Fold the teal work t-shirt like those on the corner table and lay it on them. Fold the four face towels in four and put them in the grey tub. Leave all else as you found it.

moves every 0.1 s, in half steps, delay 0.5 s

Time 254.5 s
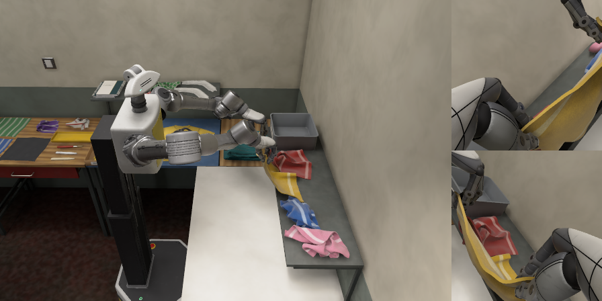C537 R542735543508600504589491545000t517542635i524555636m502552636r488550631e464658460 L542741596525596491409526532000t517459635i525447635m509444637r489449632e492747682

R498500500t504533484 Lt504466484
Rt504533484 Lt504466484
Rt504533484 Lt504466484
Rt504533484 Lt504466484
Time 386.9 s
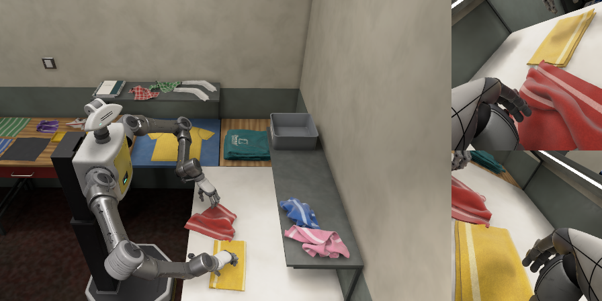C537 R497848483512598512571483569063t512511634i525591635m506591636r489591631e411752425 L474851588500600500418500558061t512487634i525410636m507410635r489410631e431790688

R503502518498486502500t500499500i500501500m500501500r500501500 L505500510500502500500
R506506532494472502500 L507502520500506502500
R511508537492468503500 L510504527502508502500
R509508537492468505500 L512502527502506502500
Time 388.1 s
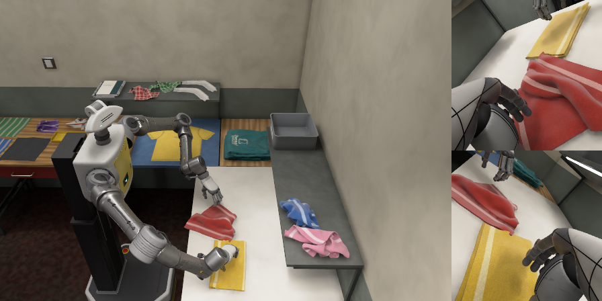C537 R501852494504600508541491591065t512510634i525591635m506592636r489592631e430747438 L478853595498600502423497564061t512487634i525410636m507410635r489410631e430786693

R499522514496482500500e520528529 L503502514500504502500
R498506506498494500500e507516512 L500500506500502500500
R496498500e504508506
hold
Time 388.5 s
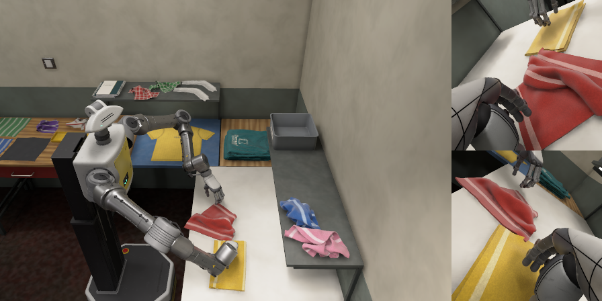C537 R502857501501600503517497599065t512510634i525591635m506592636r489592631e440748449 L480854600497600503427496568061t512487634i525410636m507410635r489410631e429782696

R498498500
hold
hold
L498498498
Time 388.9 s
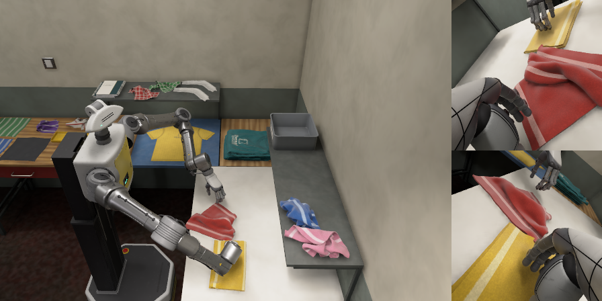C537 R503861503500600500505500600065t512510634i525591635m506592636r489592631e445753455 L481855603496600503429495570061t512487634i525410636m507410635r489410631e429779697

R498500498
hold
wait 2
R498502500
R498508500
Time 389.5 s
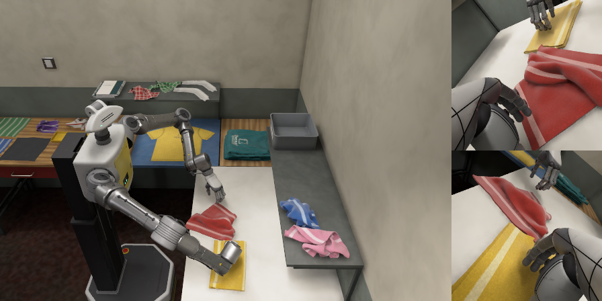C537 R503861503500600500506500600065t512510634i525591635m506592636r489592631e445752455 L481855603496600503429495570061t512487634i525410636m507410635r489410631e429779697

R498512500
R498512500
R498510500
R496510500
R496506500
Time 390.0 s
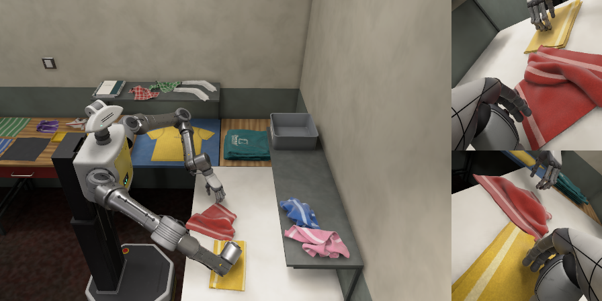C537 R503862503500600500506500600065t512510634i525591635m506592636r489592631e445753455 L481854603497600503429495570061t512487634i525410636m507410635r489410631e429779697

hold
hold
R498502500502500500500
R498502500504500500500
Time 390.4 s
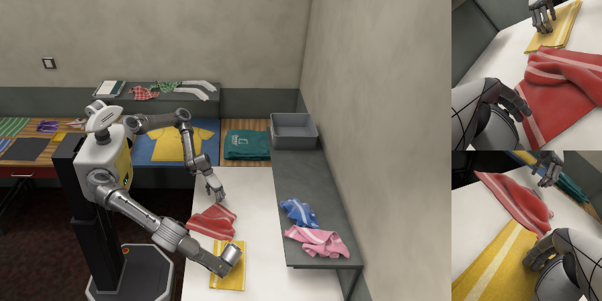C537 R503864503500600500506500600065t512510634i525591635m506592636r489592631e445755455 L481854603497600503429495570061t512487634i525410636m507410635r489410631e429779697

Rm500501500
hold
hold
R496502502t501504500i500497500m500497500r500497500
R496502504t501506500i500495500m500495500r500495500
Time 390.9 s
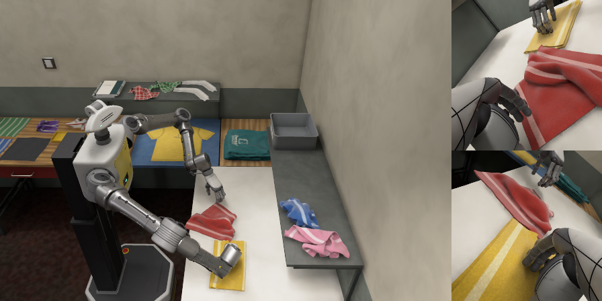C537 R503865503500600501506499600065t512510634i525591635m506591635r489592631e445756455 L481854603497600503429495570061t512487634i525410636m507410635r489410631e429779697

R498502506i500495500m500495500r500495500
R499502508t501505500i500495500m500495500r500495500
R498502506t501505500i500495500m500495500r500495500
R498502506i500495500m500495500r500495500
R498502506t501505500i500495500m500495500r500495500
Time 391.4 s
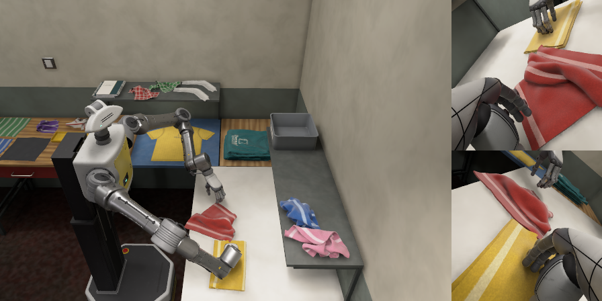C537 R503865503500600502506498600063t512511634i525590635m506590635r489591631e445757455 L481854603497600503429495570061t512487634i525410636m507410635r489410631e429779697

R496502506i500495500m500495500r500495500
R496502506t501504500i500495500m500496500r500495500
R499502508t501505500i500495500m500496500r500495500
R499502508i500495500m500496500r500495500
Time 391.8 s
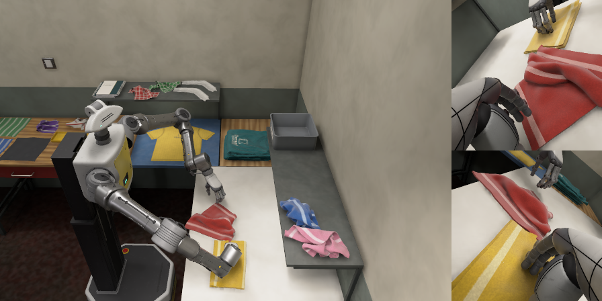C537 R503865504500600502506498600053t513515634i525584635m506584635r489584631e445757455 L481854603497600503429495570061t512487634i525410636m507410635r489410631e429779697

R498502506t501505501i500495500m500496501r500495500
R496502506i500494500m500496501r500495500
R496502506t501505500i500494500m500495500r500495500
R498502506t501507500i500494500m500495500r500494500
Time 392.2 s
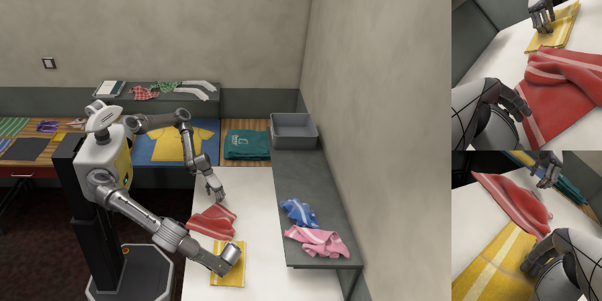C537 R503865506500600502506498600045t513517634i525579636m506579635r489577631e445757456 L481854603497600503429495570061t512487634i525410636m507410635r489410631e429779697

R498502506t501507500i500494500m500495500r500494500
R496502506t501507500i500493500m500495500r500494500
R496502506t501507500i500493500m500495500r500494500
R496504506t501507499i500493499m500495500r500494500
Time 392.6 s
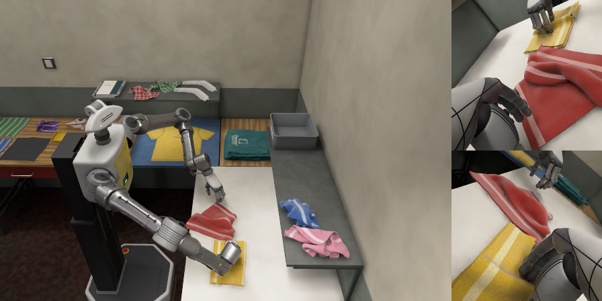C537 R503865507500600502506498600036t514521635i525573636m506573635r489571632e446757456 L481854603497600503429495570061t512487634i525410636m507410635r489410631e429779697

R496504506t501507499i500492499m500495500r500494500
Rt501507500i499493500m500495500r500494500
Ri499494500m500495500r500494499
Rt500501500i499492499m500494500r500494499
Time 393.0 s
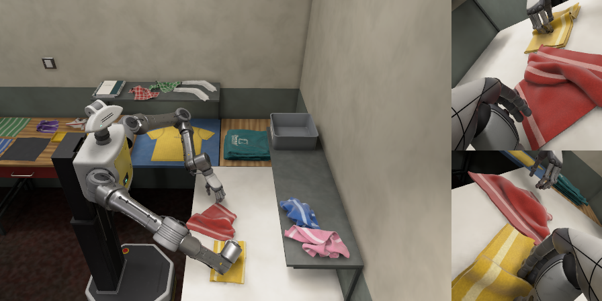C537 R503865508500600502506498600023t515527635i525566636m506567635r489563632e446757457 L481854603497600503429495570061t512487634i525410636m507410635r489410631e429779697

Ri500493498m500494499
Rm500493499
Ri500498499m500493499
R498504498t501507499i499497499m500498499
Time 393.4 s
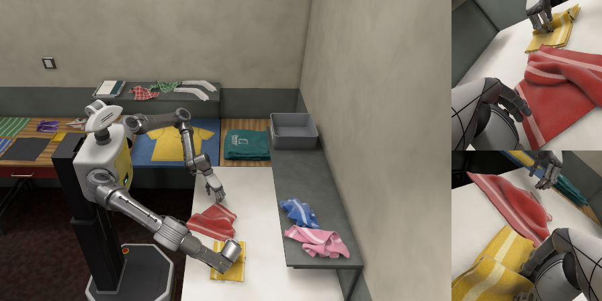C537 R503865510500600502506498600012t515531635i525559637m507561636r489556632e447757457 L481854603497600503429495570061t512487634i525410636m507410635r489410631e429779697

Rt502520496i498492497m499495497
Rt504532490i496486494m499492495
Rt505538485i494481491m499488494
Rt505537485
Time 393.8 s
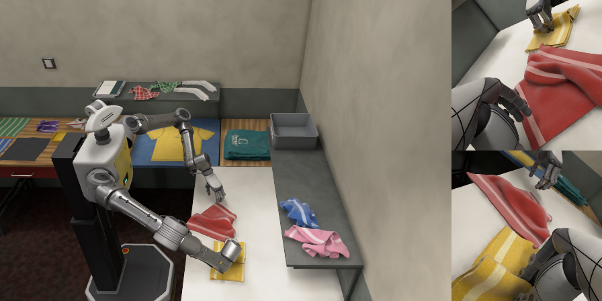C537 R503865510500600502506498600010t515529635i525553635m507557637r489552631e447757457 L481854603497600503429495570061t512487634i525410636m507410635r489410631e429779697

Rt505537485
Rt505537485m498487494
R496500502t505537485
R497484508498500500500t505537485
R497468514496500500500t505538485
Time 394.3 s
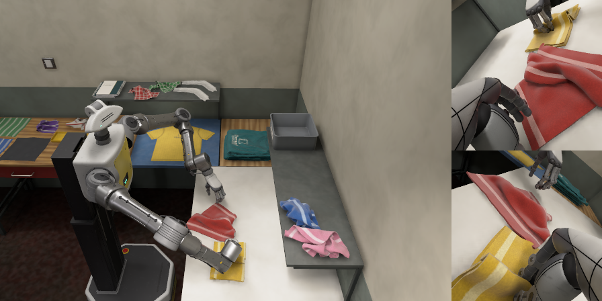C537 R503865510500600502506498600005t515532635i526552635m508557636r489553632e447757457 L481854603497600503429495570061t512487634i525410636m507410635r489410631e429779697

R500456522t505538485 L498498500
R498456526t505538485m498487493
R498458528t505538484
R500462530t505538484m497486493
R498464532t505538484
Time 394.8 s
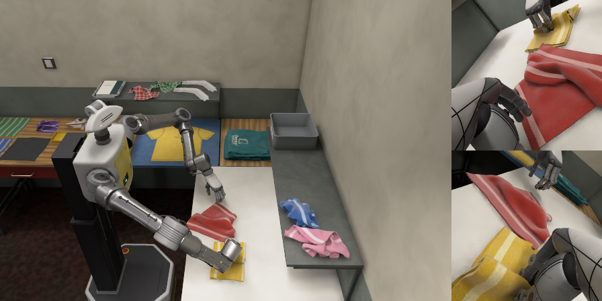C537 R503864510500600501506499600005t515532635i525552635m508556637r489553632e447755458 L481855602496600504429495570061t512487634i525410636m507410635r489410631e429779697

R498462534t505538484
R498464534t505538484
R500466534t505538484
R499466536t505538484
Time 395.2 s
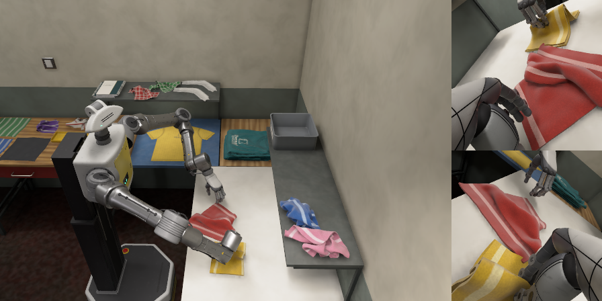C537 R503855515500600500506500600005t516533635i525552635m509556637r489553632e448748459 L481854603497600503429495570061t512487634i525410636m507410635r489410631e429779697

R499468536t505538484
R499468538t505538484
R498472534t505538484
R499482520t505538484
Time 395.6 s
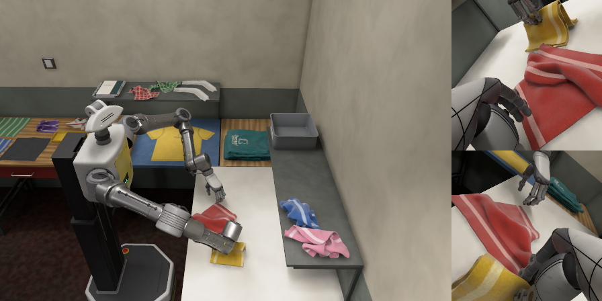C537 R504847523500600500506500600005t516533635i525552635m507556637r489553632e449742461 L481854603496600503429495570061t512487634i525410636m507410635r489410631e429779697

Rt505538484
Rt505538484
Rt505538484
Rt505538484
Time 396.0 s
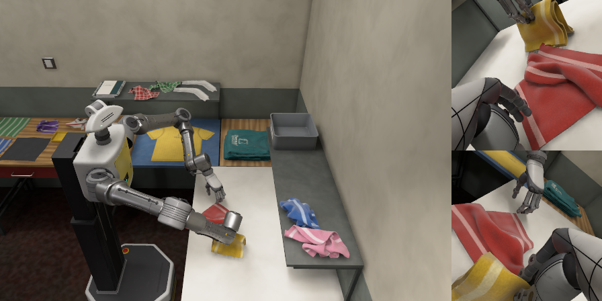C537 R504841531500600500506500600005t516533635i525552635m507556637r489553632e451737465 L481854603496600503429495570061t512487634i525410636m507410635r489410631e429779697

Rt505538484
Rt505538484
Rt505538484
Rt505538484
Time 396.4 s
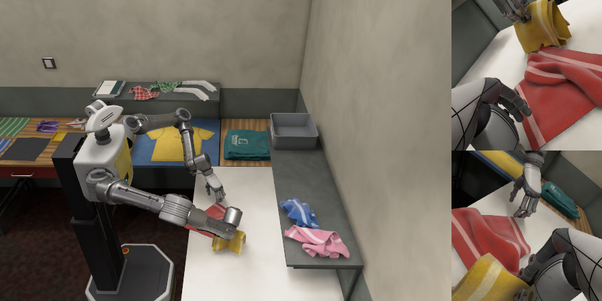C537 R504839533500600500506500600005t516533635i525552635m507556637r489553632e451735467 L481854603497600503429495570061t512487634i525410636m507410635r489410631e429779697

Rt505538484
Rt505538484
Rt505538484
Rt505538484
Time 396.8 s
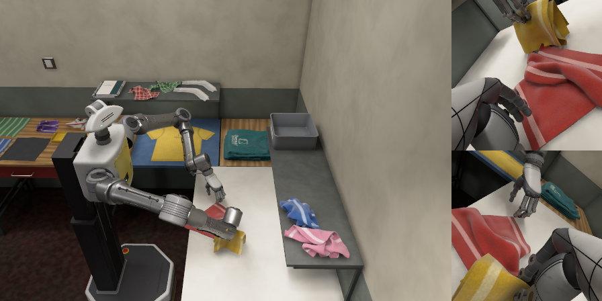C537 R504839533500600500506500600005t516533635i525552635m507556637r489553632e451735467 L481854603497600503429495570061t512487634i525410636m507410635r489410631e429779697

Rt505538484
Rt505538484
Rt505538484
Rt505538484
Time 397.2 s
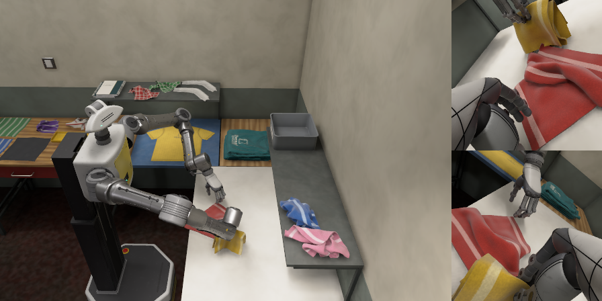C537 R504839533500600500506500600005t516533635i525552635m507556637r489553632e451735467 L481855603497600503429495570061t512487634i525410636m507410635r489410631e429779697

Rt505538484
Rt505538484
Rt505538484
Rt505538484
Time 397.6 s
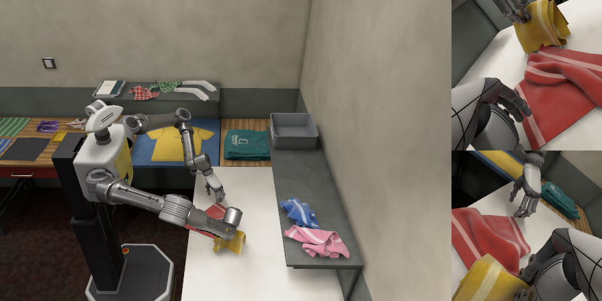C537 R504839533500600500506500600005t516533635i525552635m507556637r489553632e451735467 L481855603497600503429495570061t512487634i525410636m507410635r489410631e429779697

Rt505538484
Rt505538484
Rt505538484
Rt505538484
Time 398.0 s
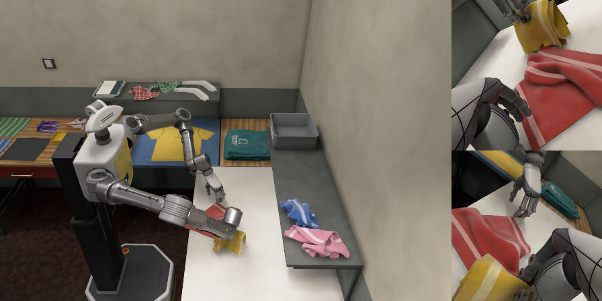C537 R504839533500600500506500600005t516533635i525552635m507556637r489553632e451735467 L481854603497600503429495570061t512487634i525410636m507410635r489410631e429779697

Rt505538484
Rt505538484
Rt505538484
Rt505538484
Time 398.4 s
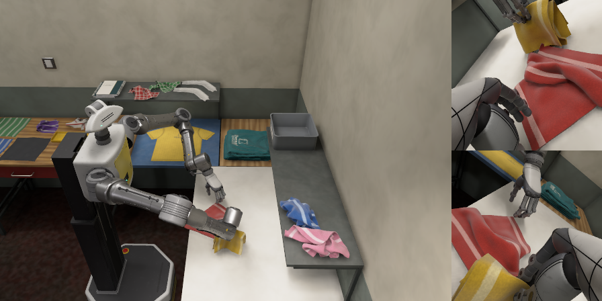C537 R504839533500600500506500600005t516533635i525552635m507556637r489553632e451735467 L481855603497600503429495570061t512487634i525410636m507410635r489410631e429779697

R498492502t505538484
R497480508t505538484
R497470514t505538484
R497466518t505538484
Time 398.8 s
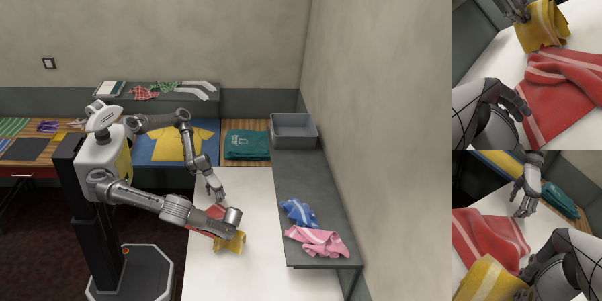C537 R504839533500600500506500600005t516533635i525552635m507556637r489553632e451735467 L481855603497600503429495570061t512487634i525410636m507410635r489410631e429779697

R497470516t505538484
Rt505538484
Rt505538484
Rt505538484
